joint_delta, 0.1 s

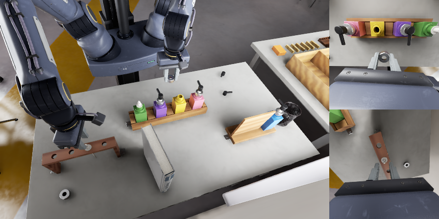R joints 7 34 -3 83 -21 60 -67, 522 -321 168, 0 0 -100, 92 -39 0, 28. L joints -30 31 -3 110 -22 51 30, 389 56 170, 0 1 -100, -23 -97 -1, 30. Torso joints 540. Base. Camera 826 -215 693, -48 28 -83, 44 90 5

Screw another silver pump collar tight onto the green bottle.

L425554473390553565691490 B500500500
